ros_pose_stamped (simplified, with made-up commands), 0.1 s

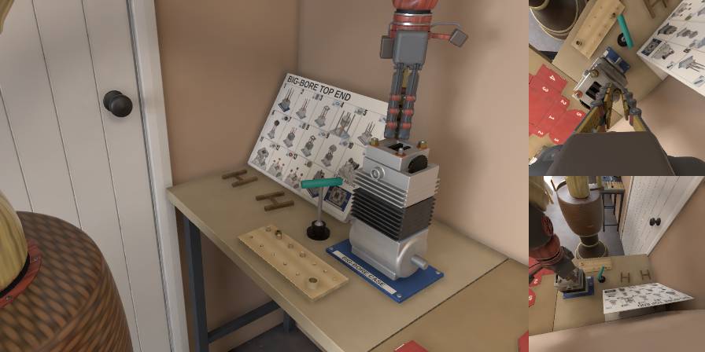R 722 -229 284, -1 0 -100, 90 44 -1, 18. Base. Camera -58 -507 562, 71 54 -44, 61 -79 0
pose: {position: {x: 0.7223, y: -0.2289, z: 0.2844}, orientation: {x: -0.527, y: -0.850, z: 0.002, w: 0.002}}
gripper: {position: 0.0180}
base: {forward: 0.0000, left: 0.0000, turn_left: 0.000}

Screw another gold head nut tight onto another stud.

pose: {position: {x: 0.7225, y: -0.2284, z: 0.2845}, orientation: {x: -0.509, y: -0.861, z: 0.002, w: 0.002}}
gripper: {position: 0.0070}
